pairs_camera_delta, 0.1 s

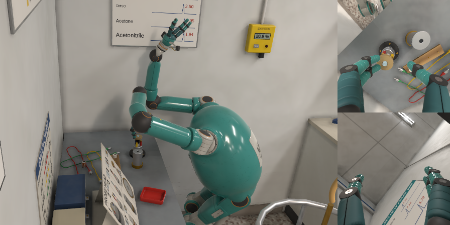R 67 -465 1773, 59 -67 -45, 47 -17 87, 126, tips 0 -75 146, 12 74 147, -12 74 147. L -165 112 1875, -7 90 43, -47 35 -81, 58, tips 0 38 145, 12 -37 147, -12 -37 147. Base. Camera 1872, 8 -91 -42

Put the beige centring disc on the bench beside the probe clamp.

R: position x=+0 y=+0 z=+0 rotation rx=+0.1 ry=+0.0 rz=+0.0 thumb thumb_x=+0 thumb_y=+0 thumb_z=+0 index index_x=+0 index_y=+0 index_z=+0 middle middle_x=+0 middle_y=+0 middle_z=+0 | L: position x=-1 y=-13 z=+20 rotation rx=+0.3 ry=-0.3 rz=+0.1 grip=+1 thumb thumb_x=+0 thumb_y=+1 thumb_z=+0 index index_x=+0 index_y=-1 index_z=+0 middle middle_x=+0 middle_y=-1 middle_z=+0 | base forward=+0 left=+0 turn_left=+0.0
